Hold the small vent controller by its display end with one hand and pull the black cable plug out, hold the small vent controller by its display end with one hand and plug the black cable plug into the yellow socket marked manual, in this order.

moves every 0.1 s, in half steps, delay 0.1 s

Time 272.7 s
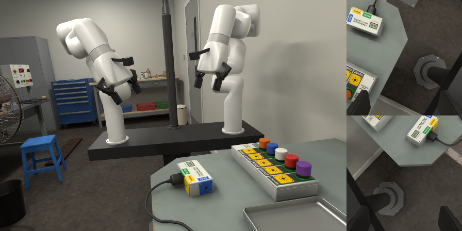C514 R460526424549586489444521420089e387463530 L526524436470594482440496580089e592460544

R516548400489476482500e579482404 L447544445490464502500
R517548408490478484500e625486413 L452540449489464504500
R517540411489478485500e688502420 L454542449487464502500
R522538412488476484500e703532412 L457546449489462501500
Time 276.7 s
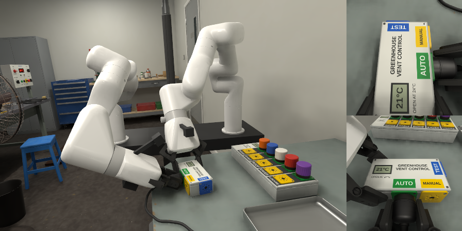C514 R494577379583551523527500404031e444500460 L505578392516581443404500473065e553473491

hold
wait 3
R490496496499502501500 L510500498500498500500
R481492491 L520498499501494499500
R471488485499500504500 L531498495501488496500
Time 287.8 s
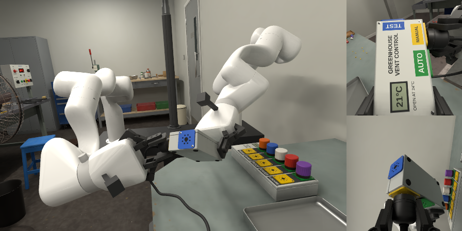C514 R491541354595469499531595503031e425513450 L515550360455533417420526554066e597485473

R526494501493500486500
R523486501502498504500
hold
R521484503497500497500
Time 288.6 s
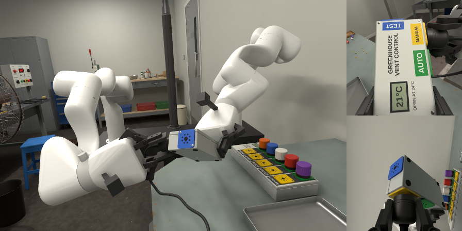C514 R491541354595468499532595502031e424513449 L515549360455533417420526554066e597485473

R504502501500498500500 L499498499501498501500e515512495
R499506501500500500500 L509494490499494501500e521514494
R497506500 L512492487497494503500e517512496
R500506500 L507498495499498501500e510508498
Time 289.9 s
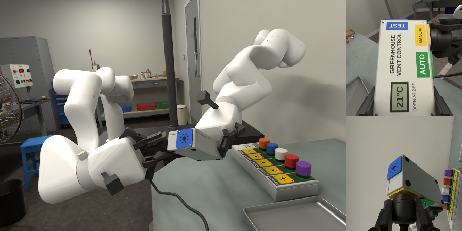C514 R491541355595469498531595503031e424512450 L515549360455535418420526554065e601488472

R524480500500496503500 L458512532
R523476501504496511500e519480509 L458512532502518494500
R526478501497498500500
R526484501489502485500 L459510531
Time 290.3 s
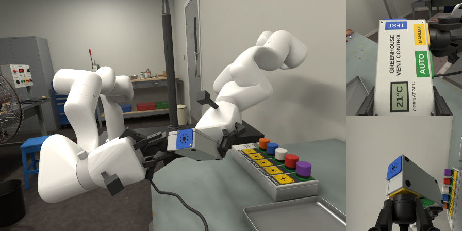C514 R491541355596471499529596504031e425511450 L515549360455535418420526555065e602489472

R526488501495500493500
R523478501505496510500
R524476500499498504500
R526488501491500486500
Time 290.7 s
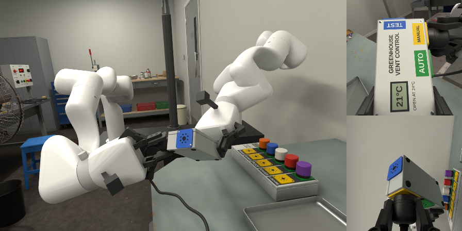C514 R491540354596470499530595503031e425511450 L515549360455535418421526555066e602490472

R526490501497500492500
R521478500505496510500
R523474501500498506500
R524488503494502492500
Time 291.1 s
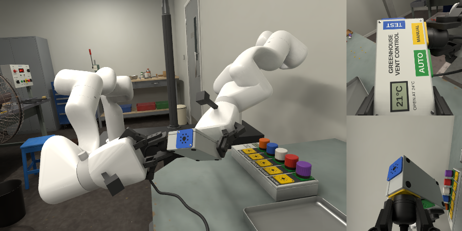C514 R491540354596470499530595503031e425512450 L515549360454535418421526555066e602490472

R524492503
R521482500497500497500 L462506525501514496500
R516486500 L475502516501508501500
R507498501500500500500 L492502506501500501500e505506497
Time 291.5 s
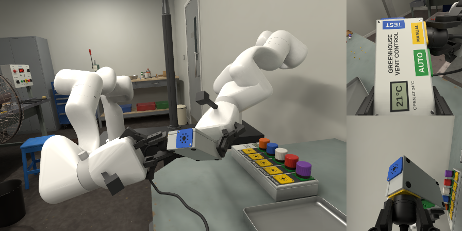C514 R491541354595469499531595502031e425512450 L515549360454536418421527556066e602489472

R501504501501500499500 L504498496500494503500
R496506499 L512492489499492504500
R497504500 L509496492
R500500500 L504498498500500500500
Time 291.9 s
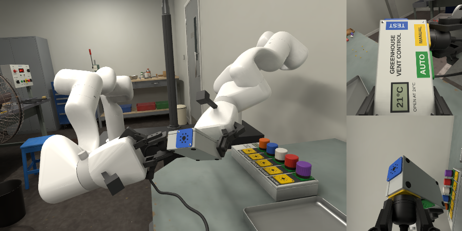C514 R491541354595469499531595503031e425513450 L515549360456535417419525553065e603490472

L501498499
hold
hold
R500500500499500501525
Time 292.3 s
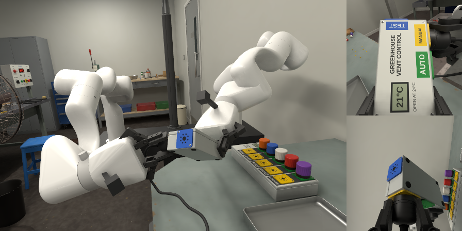C514 R491541354595469498532595503031e425512450 L515549360456535418419525554065e603490472

hold
hold
L497500503
hold
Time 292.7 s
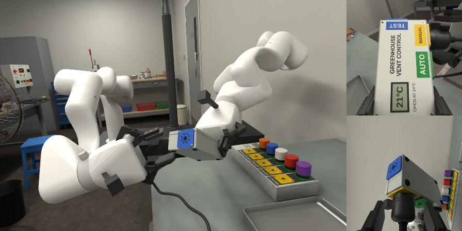C514 R491541354595469498531595502056e425512450 L515549360456535417419525553065e603490472

hold
R488502495
R466510484
R447518475 L499502507504496501500
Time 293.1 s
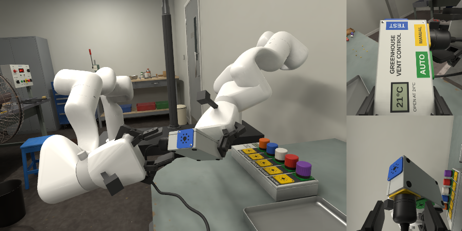C514 R490541354595469499531595502056e425513450 L515549360456535417419525554065e603490472

R445518475 L500504518511488502500
R458504487 L498508533519482503500
R470492495 L498516541523476504500
R480484504 L501522544524474503500
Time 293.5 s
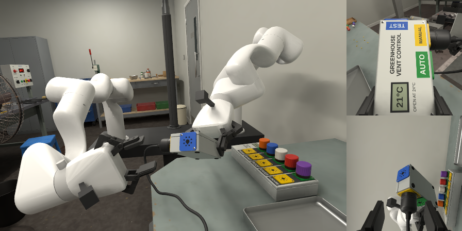C514 R481543350595469499531595502056e420520447 L515550364463543417414519548065e600485475

R488474511 L501526544526472501500
R494466516 L500528545527472503500
R493466517e509458511 L500530545526474504500
R494468519 L501534544526474504500
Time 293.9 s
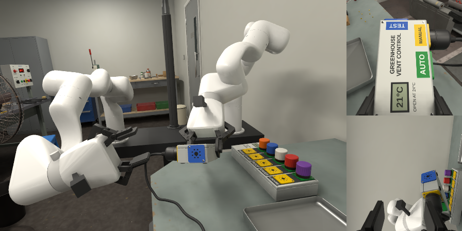C514 R478538352595469498531595502056e418514448 L515556373478557421406509533065e592477480

R493464517 L501536544524474503500
R493466517 L497538546526474504500
R494470516 L499538547526474504500
R495474514 L501540544526472504500
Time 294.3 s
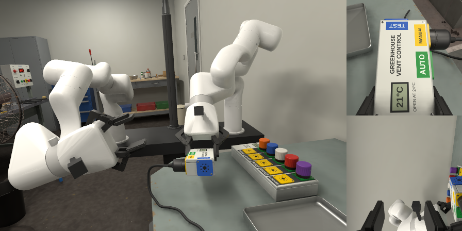C514 R476532355595469498531595502056e420505451 L515564382490570430401502515065e588474483

R495480512 L499544547526474501500
R496488507 L498546541523478501500
L500542527516484500500
R500496500 L501538514508490499500
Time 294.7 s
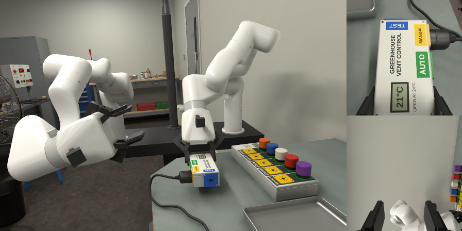C514 R475528357595469498531595502056e419501453 L514572391500581442400499498065e586474482

L499530504
L499518501
L500508500
hold
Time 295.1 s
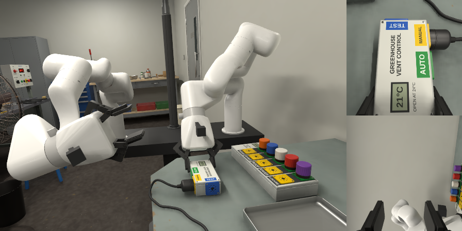C514 R475528357595469499531595502056e419501453 L514578392502582443400499495065e585476479

hold
hold
L500500500500500500524
hold
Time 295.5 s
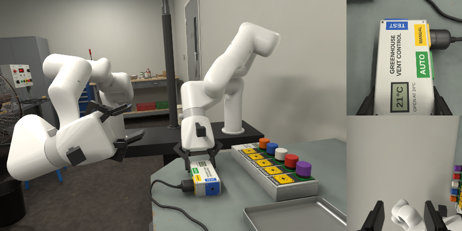C514 R475528357595469499531595502056e419501453 L515578392502582443400499496065e585476479

hold
hold
L500498500
L501482508
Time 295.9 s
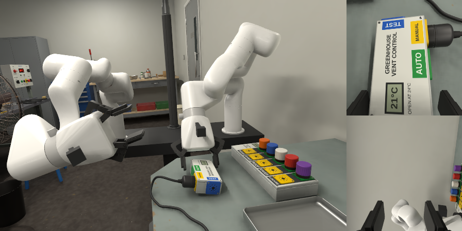C514 R475528357595469499531595502056e419501453 L514578392501582443400499496089e585476479

L498460520
L498432533
L498418541
L501416541
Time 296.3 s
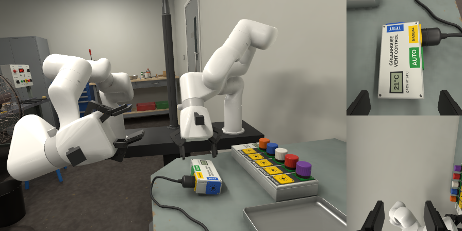C514 R475528357595469499531595502056e419501453 L514568397501582443400499496089e585471485

L498432536
L501462520
hold
hold
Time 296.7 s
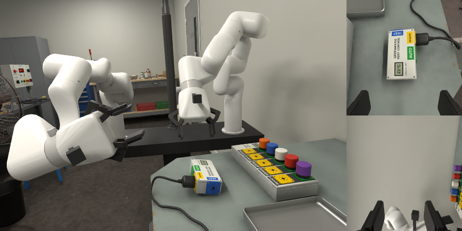C514 R475528357595469499531595502056e419501453 L514557402501582443400499496089e582463500

L500500500
hold
hold
hold
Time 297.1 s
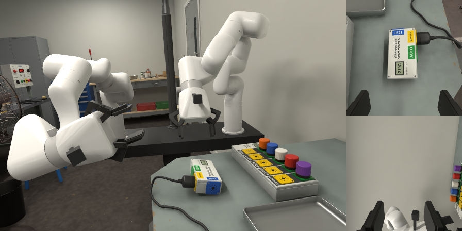C514 R475528357595469499531595502056e419501453 L514557403502582443400499496089e582463500

hold
hold
hold
hold
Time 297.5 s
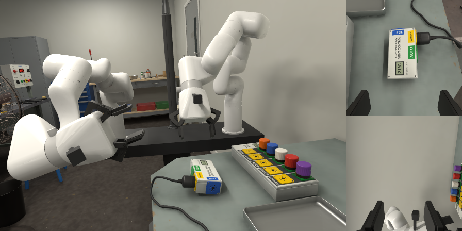C514 R475528357595469499531595502056e419501453 L514557403502582443400499496089e582463500

hold
hold
hold
hold
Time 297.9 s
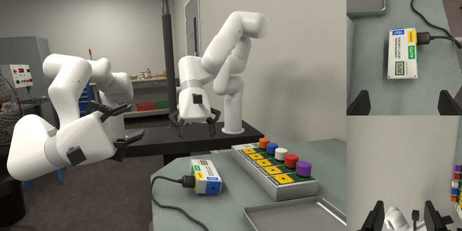C514 R475528357595469499531595502056e419501453 L514557403502582443400499496089e582463500

done
